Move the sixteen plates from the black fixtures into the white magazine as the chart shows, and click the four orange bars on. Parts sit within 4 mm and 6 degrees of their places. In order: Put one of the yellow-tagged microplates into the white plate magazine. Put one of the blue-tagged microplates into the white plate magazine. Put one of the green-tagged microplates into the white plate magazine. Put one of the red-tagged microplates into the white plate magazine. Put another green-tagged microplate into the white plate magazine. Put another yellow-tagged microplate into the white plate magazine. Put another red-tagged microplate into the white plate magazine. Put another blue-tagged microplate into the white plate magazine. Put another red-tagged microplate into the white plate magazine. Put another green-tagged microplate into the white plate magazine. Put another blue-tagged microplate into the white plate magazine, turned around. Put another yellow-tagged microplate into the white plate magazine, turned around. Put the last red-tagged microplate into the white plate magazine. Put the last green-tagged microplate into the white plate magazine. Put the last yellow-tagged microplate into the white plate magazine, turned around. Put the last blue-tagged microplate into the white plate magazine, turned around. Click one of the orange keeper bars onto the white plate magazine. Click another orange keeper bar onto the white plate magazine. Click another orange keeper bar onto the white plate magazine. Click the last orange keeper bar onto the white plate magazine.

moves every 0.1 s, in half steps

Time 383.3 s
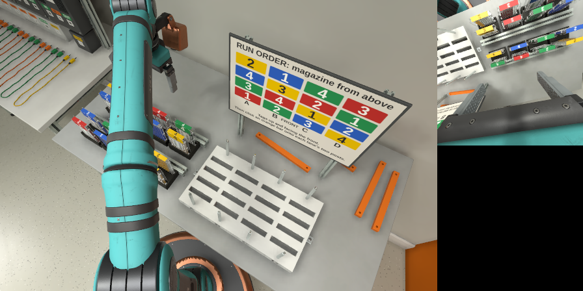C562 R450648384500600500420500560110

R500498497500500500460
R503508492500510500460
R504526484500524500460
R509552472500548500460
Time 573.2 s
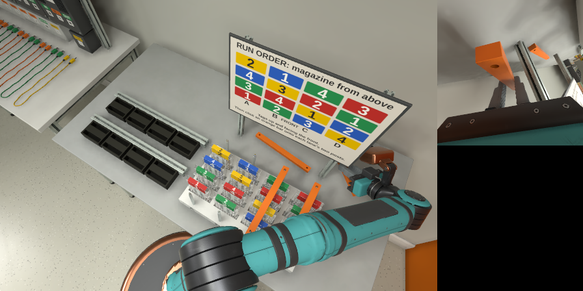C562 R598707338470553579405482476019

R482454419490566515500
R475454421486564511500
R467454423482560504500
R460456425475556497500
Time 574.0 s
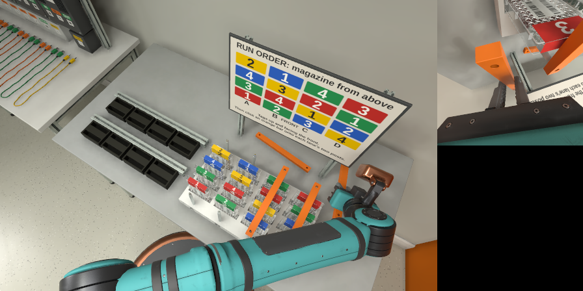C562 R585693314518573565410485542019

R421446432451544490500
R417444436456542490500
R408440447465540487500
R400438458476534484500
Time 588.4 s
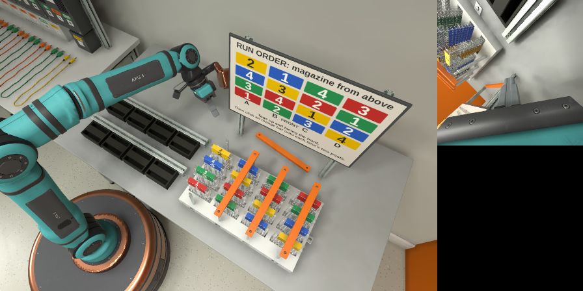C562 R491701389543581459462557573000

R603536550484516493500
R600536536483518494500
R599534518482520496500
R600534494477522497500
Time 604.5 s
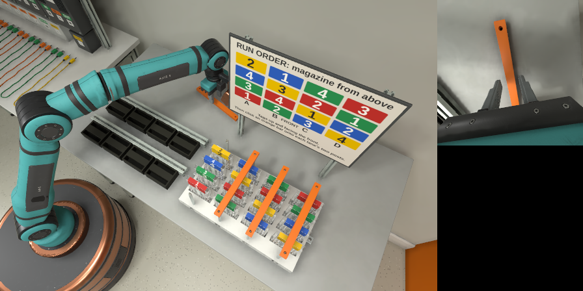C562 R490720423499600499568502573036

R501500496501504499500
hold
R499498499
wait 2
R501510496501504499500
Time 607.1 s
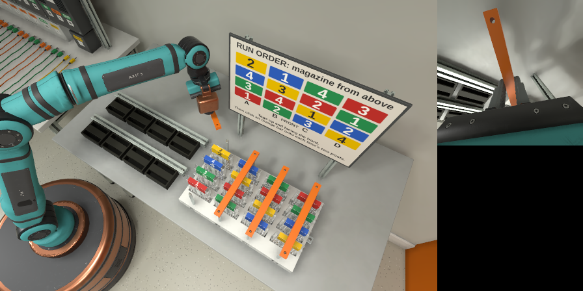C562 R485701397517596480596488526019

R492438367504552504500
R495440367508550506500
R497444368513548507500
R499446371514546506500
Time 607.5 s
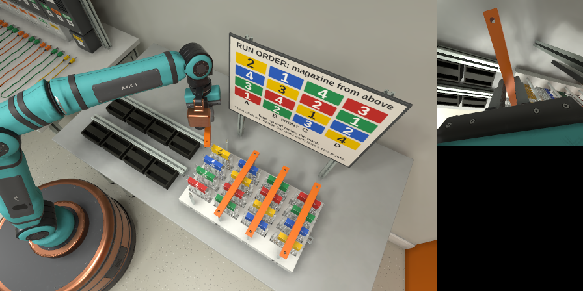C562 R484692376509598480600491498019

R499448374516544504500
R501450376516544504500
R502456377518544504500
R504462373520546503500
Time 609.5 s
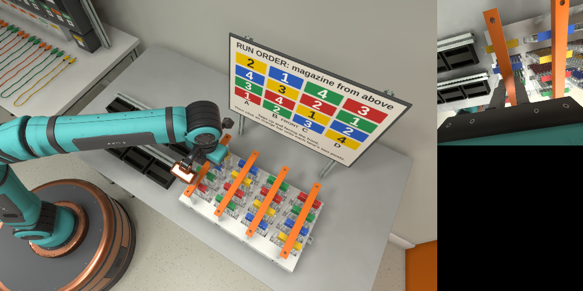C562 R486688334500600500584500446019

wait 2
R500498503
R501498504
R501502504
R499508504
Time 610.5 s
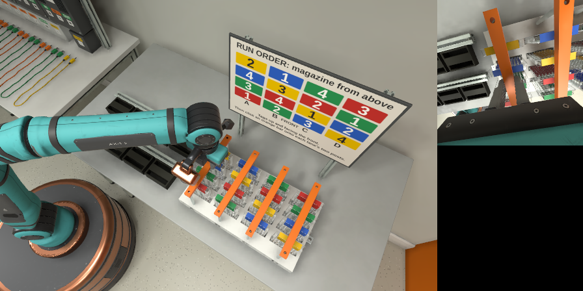C562 R486691334500600500584500446019

hold
hold
hold
R499506501
R499514501
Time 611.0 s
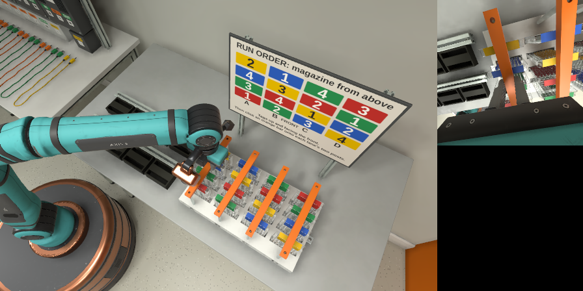C562 R486691334500600500584500446019

R497520503
R497522503
R497524503500500500500
hold
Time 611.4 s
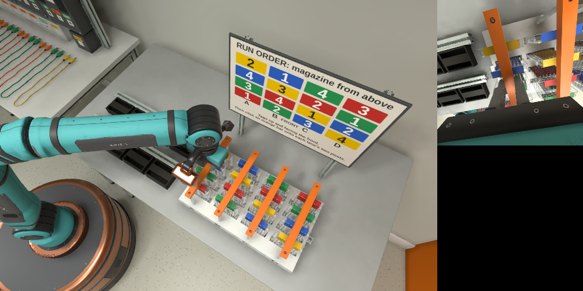C562 R486692334500600500584500446019

hold
hold
R497512503500500500500
R499504501
R499498501
R499494501
hold
hold
hold
R497496500
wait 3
R496496501500500500517
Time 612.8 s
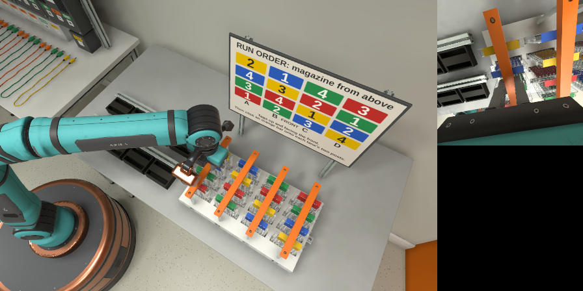C562 R486692334500600500584500446019

hold
hold
hold
R499490501
R499474501
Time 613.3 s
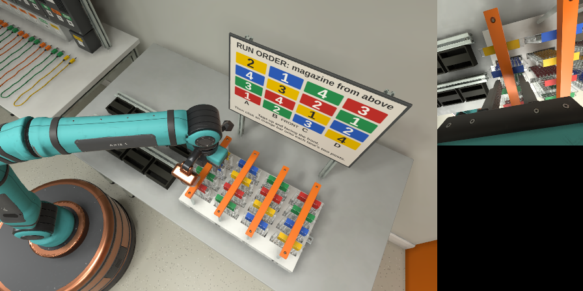C562 R486692334500600500584500446036

R490450501
R470428498
R445412495501500499540
R418408491501500499540
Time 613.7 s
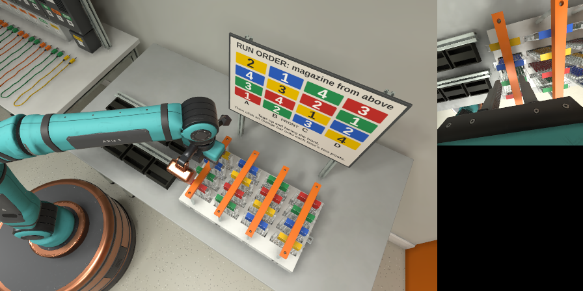C562 R483683334500600500584500446046

R401412488500500500540
R395424488500500500540
R402436489499500501524
R424452491
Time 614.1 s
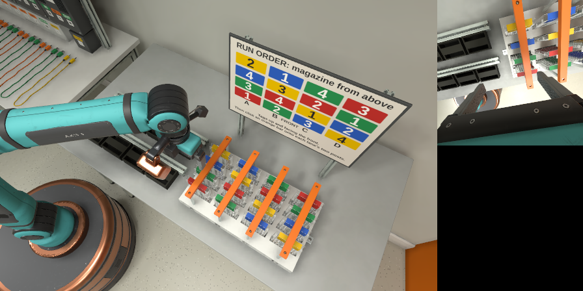C562 R467671332501600500584500446110

R448468495
R470482498
R486492500
hold
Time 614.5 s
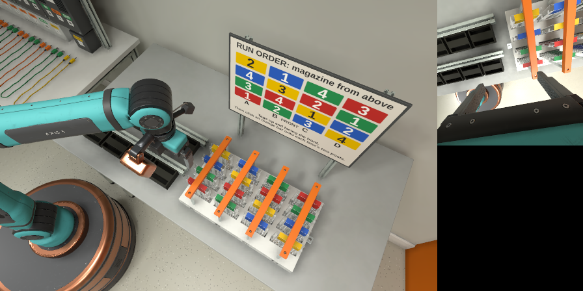C562 R461667331500600500584500446110

hold
hold
hold
hold
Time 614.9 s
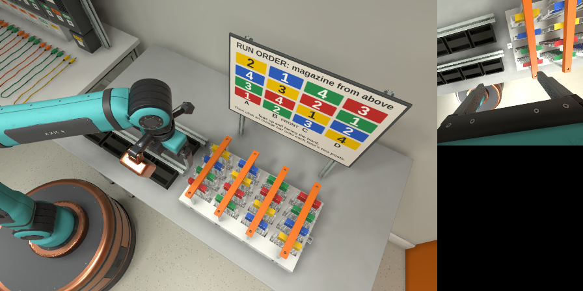C562 R461667331500600500584500446110

hold
hold
hold
hold
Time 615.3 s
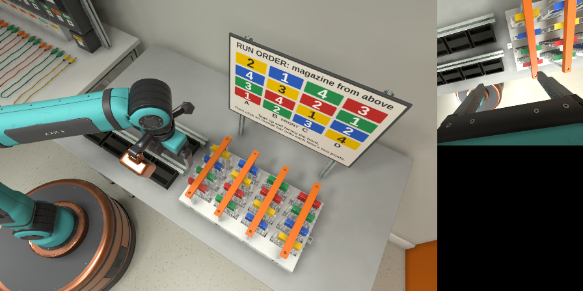C562 R461667331500600500584500446110

done
